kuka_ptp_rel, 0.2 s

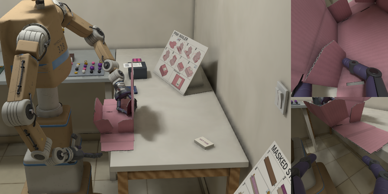R joints -8 56 -67 85 17 34 117, 209 -238 -12, 50 78 -38, 84 -54 0, 100, tips 0 -59 146, 0 58 146. L joints 47 37 -103 79 3 14 107, 386 90 20, 28 -82 -50, -89 -3 -45, 23, tips 0 14 143, 0 -25 147. Torso joints 586. Base. Camera 412 -1844 960, 3 91 -41, 100 -4 -1

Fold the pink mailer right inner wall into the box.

R: PTP_REL {A1 1.28, A2 -0.77, A3 0.11, A4 0.44, A5 -1.25, A6 -1.44, A7 -0.15}
L: PTP_REL {A1 -0.01, A2 0.02, A3 0.00, A4 0.05, A5 0.01, A6 -0.04, A7 -0.02}
L: GRIP(30.8)
